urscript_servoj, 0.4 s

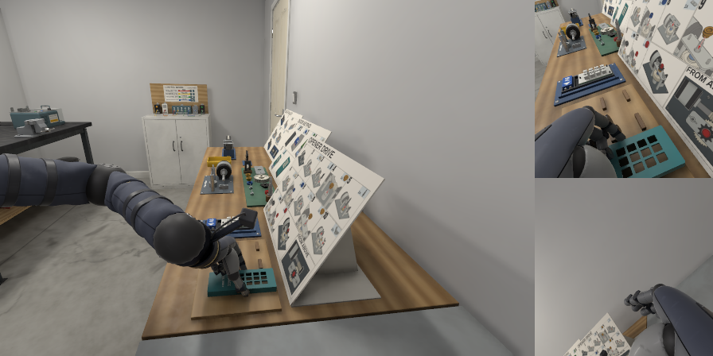R joints 28 53 -12 140 65 -34 104, 434 -92 347, 5 100 6, 100 -5 4, 96, tips 15 -12 123, 21 106 124, 4 106 125, -13 107 122, -28 104 102. L joints 53 58 -61 103 30 -107 144, 548 428 24, 41 8 -91, 21 -98 0, 36, tips 15 -12 124, 15 -82 125, 6 -44 74, -10 -40 66, -22 -39 60. Torso joints 662. Camera 629 -11 409, -7 94 -34, 100 8 2
servoj([0.4834, 0.9327, -0.2125, 2.4391, 1.1264, -0.5929, 1.8165]) # right
rq_move(0) # right
set_thumb([0.015, -0.012, 0.123]) # right
set_index([0.021, 0.106, 0.124]) # right
set_middle([0.004, 0.106, 0.125]) # right
set_ring([-0.013, 0.107, 0.122]) # right
set_little([-0.028, 0.104, 0.102]) # right
servoj([0.9261, 1.0048, -1.0611, 1.8049, 0.5207, -1.8658, 2.5181]) # left
rq_move(159) # left
set_thumb([0.015, -0.012, 0.124]) # left
set_index([0.015, -0.082, 0.125]) # left
set_middle([0.006, -0.044, 0.074]) # left
set_ring([-0.010, -0.040, 0.066]) # left
set_little([-0.022, -0.039, 0.060]) # left
set_torso([0.662])

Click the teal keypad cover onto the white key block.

servoj([0.9286, 1.0055, -1.0591, 1.8066, 0.5225, -1.8692, 2.5156]) # left
rq_move(206) # left
set_thumb([0.017, -0.043, 0.117]) # left
set_index([0.018, -0.051, 0.118]) # left
set_middle([0.006, -0.044, 0.069]) # left
set_ring([-0.010, -0.040, 0.061]) # left
set_little([-0.020, -0.039, 0.055]) # left
